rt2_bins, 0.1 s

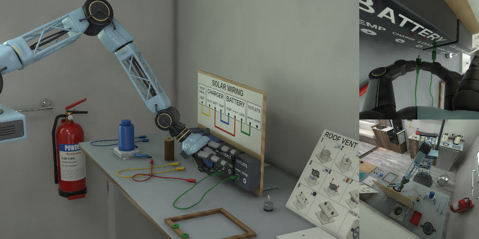R 823 -324 67, 42 -59 -69, -16 -80 58, 6, tips 0 -17 158, 30 126 155, 0 12 160, -30 123 158. Camera -490 -1793 780, 59 77 -25, 79 -61 0

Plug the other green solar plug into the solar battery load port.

0 132 127 128 128 128 128 255 128 128 128 128 128 128 128 128 128 128 128 128
